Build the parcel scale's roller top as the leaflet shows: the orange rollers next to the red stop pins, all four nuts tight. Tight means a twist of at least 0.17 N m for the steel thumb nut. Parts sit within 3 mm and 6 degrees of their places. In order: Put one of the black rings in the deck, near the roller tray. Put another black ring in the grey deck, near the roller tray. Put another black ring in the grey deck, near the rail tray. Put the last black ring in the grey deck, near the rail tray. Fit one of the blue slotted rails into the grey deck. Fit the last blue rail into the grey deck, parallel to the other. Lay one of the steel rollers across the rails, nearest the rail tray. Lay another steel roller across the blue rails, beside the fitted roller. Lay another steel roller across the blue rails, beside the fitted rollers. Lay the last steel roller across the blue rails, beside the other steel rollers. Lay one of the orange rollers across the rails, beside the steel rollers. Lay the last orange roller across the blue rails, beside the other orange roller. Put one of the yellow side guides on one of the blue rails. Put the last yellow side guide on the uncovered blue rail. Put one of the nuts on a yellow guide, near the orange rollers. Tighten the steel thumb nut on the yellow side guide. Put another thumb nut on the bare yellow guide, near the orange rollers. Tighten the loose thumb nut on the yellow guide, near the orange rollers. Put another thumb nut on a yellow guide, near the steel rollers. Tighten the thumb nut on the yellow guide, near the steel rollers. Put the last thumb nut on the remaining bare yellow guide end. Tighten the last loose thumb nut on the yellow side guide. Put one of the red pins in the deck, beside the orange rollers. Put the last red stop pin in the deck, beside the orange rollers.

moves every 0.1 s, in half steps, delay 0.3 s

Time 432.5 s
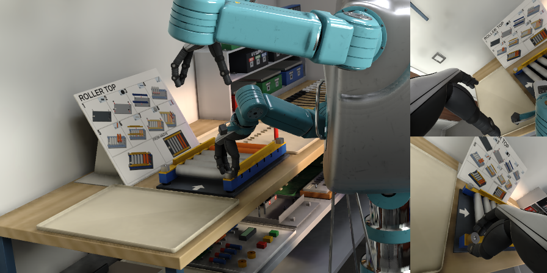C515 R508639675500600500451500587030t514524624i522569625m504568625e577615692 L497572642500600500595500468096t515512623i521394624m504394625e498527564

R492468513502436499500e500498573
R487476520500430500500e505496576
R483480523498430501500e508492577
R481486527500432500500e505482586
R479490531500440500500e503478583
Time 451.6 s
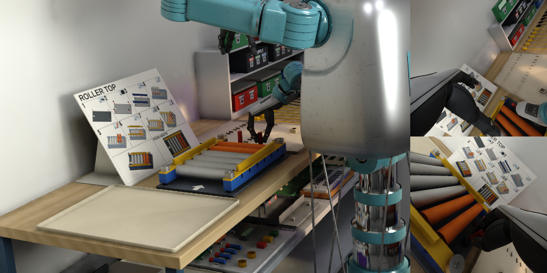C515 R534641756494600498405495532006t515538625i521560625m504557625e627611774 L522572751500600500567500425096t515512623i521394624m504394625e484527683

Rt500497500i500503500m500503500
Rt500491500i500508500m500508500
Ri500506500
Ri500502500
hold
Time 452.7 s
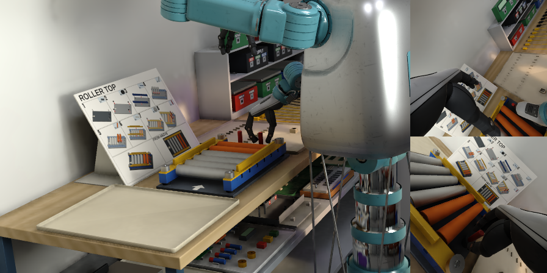C515 R534641756494600498405495532026t515527625i521567625m504567625e627611774 L522572751500600500567500425096t515512623i521394624m504394625e484527683

R500424500e469480519
R501410502
R511408504e465466529
R524414512e477460543
R537434519e497468542
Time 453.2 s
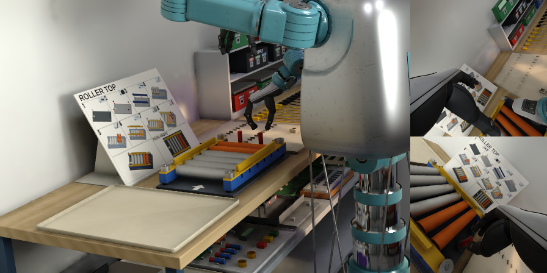C515 R534628756494600498405495532026t515527625i521567625m504567625e622609777 L522572751500600500567500425096t515512623i521394624m504394625e484527683

R545462523e519484531
R537482519
R519494508
hold
hold
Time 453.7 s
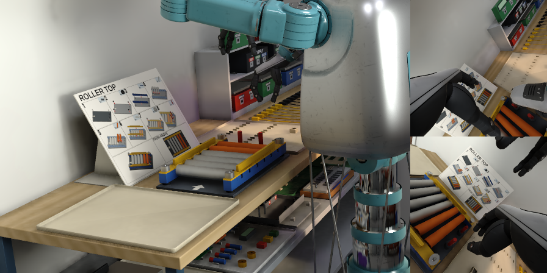C515 R541609759494600498405495532026t515527625i521567625m504567625e620602786 L522572752500600500567500425096t515512623i521394624m504394625e484527683

hold
hold
hold
hold
hold
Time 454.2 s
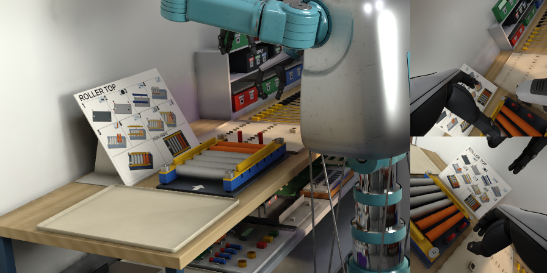C515 R544609761494600498405495532026t515527625i521567625m504567625e621601787 L522572751500600500567500425096t515512623i521394624m504394625e484527683

hold
hold
hold
hold
hold
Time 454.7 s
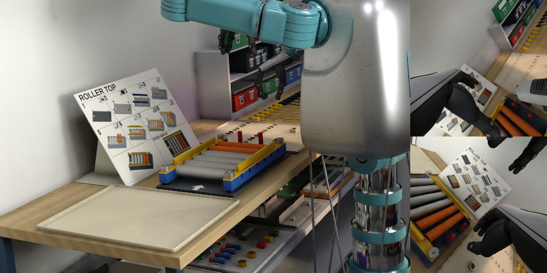C515 R544609761494600498405495532026t515527625i521567625m504567625e621601787 L522572752500600500567500425096t515512623i521394624m504394625e484527683

done
